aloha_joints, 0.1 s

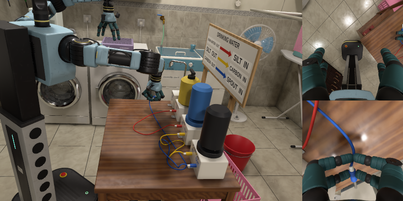R joints 89 66 -108 95 -88 70 110, 469 -344 55, -1 6 -100, -15 99 7, 0, tips 19 -5 107, 19 7 108, -19 12 107, -19 -11 107. L joints 124 10 -97 74 -58 98 -26, 455 -6 373, 0 0 -100, 0 -100 0, 112, tips 19 66 131, 19 -66 131, -19 -66 131, -19 66 131. Torso joints 719. Base. Camera -528 -985 652, 75 49 -45, 58 -81 8
[2.159, 0.166, -1.695, 1.284, -1.009, 1.715, -0.449, 1.00, 0.019, 0.066, 0.131, 0.019, -0.066, 0.131, -0.019, -0.066, 0.131, -0.019, 0.066, 0.131, 1.553, 1.149, -1.888, 1.660, -1.544, 1.220, 1.916, 0.00, 0.019, -0.005, 0.107, 0.019, 0.007, 0.108, -0.019, 0.012, 0.107, -0.019, -0.011, 0.107, 0.719, 0.000, 0.000, 0.000]

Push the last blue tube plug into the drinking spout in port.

[2.158, 0.167, -1.695, 1.286, -1.009, 1.714, -0.448, 1.00, 0.019, 0.066, 0.131, 0.019, -0.066, 0.131, -0.019, -0.066, 0.131, -0.019, 0.066, 0.131, 1.568, 1.120, -1.892, 1.637, -1.489, 1.157, 2.382, 0.00, 0.019, 0.006, 0.097, 0.019, -0.010, 0.091, -0.019, -0.006, 0.092, -0.019, 0.007, 0.092, 0.719, 0.000, 0.000, 0.000]
